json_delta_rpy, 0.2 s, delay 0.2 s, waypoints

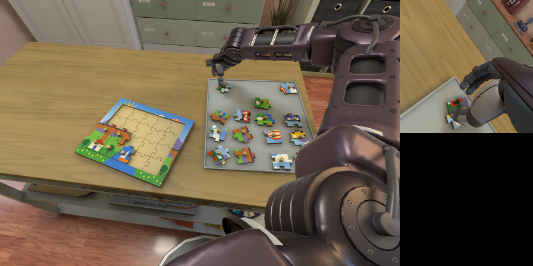R 539 -416 76, 0 1 -100, 94 -34 0, 30, tips 13 18 104, 19 61 105, 5 61 105, -8 34 56, -18 33 50. Base. Head -34 55. Camera 110 -44 534, 47 -32 -82, -57 -82 0

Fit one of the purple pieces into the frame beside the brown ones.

{"arm": {"position": {"x": 0.3, "y": -38.4, "z": -19.0}, "rotation": {"roll": -0.2, "pitch": 0.0, "yaw": -10.0}, "thumb": {"thumb_x": 0.2, "thumb_y": 0.1, "thumb_z": 0.0}, "index": {"index_x": 0.0, "index_y": 0.1, "index_z": 0.0}, "middle": {"middle_x": 0.0, "middle_y": -0.4, "middle_z": -0.7}, "ring": {"ring_x": 0.0, "ring_y": 0.5, "ring_z": -0.7}, "little": {"little_x": 0.1, "little_y": 0.0, "little_z": 0.1}}, "base": {"forward": -0.1, "left": 0.0, "turn_left": 0.0}, "head": {"pan": 0.5, "tilt": -0.2}}
